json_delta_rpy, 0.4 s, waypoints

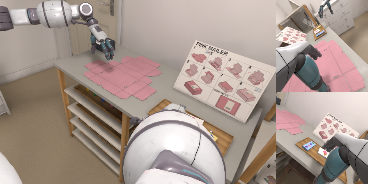R 605 -483 118, 28 9 -96, 94 19 29, 119, tips 21 -14 152, 30 130 154, 6 130 155. L 814 144 125, 0 -9 -100, -3 100 -9, 119, tips 21 14 152, 30 -130 154, 6 -130 154. Base. Camera 135 -665 641, 64 47 -60, 64 -76 9

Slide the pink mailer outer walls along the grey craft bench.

{"right": {"position": {"x": 102.7, "y": 122.5, "z": -35.9}, "rotation": {"roll": 1.7, "pitch": -14.0, "yaw": 3.3}, "thumb": {"thumb_x": 0.0, "thumb_y": 0.1, "thumb_z": 0.0}, "index": {"index_x": 0.0, "index_y": -0.1, "index_z": 0.0}}, "left": {"position": {"x": 0.1, "y": 0.1, "z": -0.2}}, "base": {"forward": 0.0, "left": 0.1, "turn_left": 0.0}}
